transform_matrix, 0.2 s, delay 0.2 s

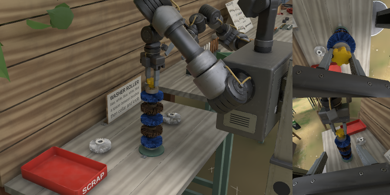R 461 -86 420, 8 84 -53, 100 -9 0, 80. L 476 78 341, 0 0 -100, -95 32 0, 44. Camera -326 1299 914, 51 -76 -41, -83 -56 0
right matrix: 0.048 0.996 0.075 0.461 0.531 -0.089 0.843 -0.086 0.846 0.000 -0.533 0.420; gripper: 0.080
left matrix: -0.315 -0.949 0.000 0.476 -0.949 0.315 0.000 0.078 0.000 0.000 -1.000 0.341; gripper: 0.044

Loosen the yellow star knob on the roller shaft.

right matrix: 0.047 0.996 0.075 0.461 0.531 -0.089 0.843 -0.087 0.846 0.000 -0.533 0.420
left matrix: 0.620 -0.785 0.000 0.476 -0.785 -0.620 0.000 0.078 0.000 0.000 -1.000 0.341; gripper: 0.035
